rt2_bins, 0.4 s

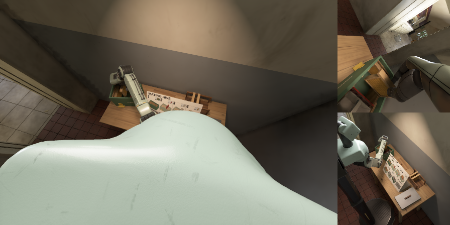R 547 519 234, 40 9 -91, -24 97 -1, 6, tips 20 39 149, 21 73 150, 9 54 76, -13 52 67. Base. Camera 88 15 966, 39 10 -91, 25 -97 0

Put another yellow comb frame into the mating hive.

0 128 128 99 128 128 128 255 128 128 128 128 128 128 128 128 128 128 128 128 128 128 128
